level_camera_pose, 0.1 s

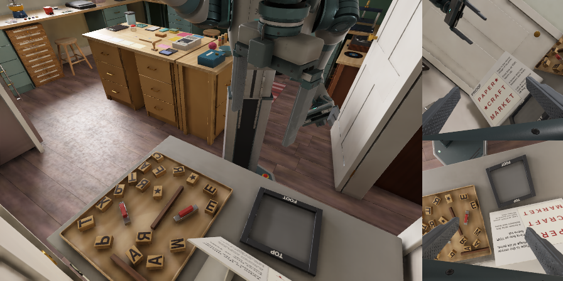R 104 259 358, 0 100 0, 61 0 -79, 128. L 352 471 607, -54 -15 -83, -67 67 32, 128. Base. Camera 1530, 1 66 75, 100 -2 0
R526565339500600500561500421128 L588618402446485417433567532128 B500500500

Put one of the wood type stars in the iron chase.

R508573336500600500531500405128
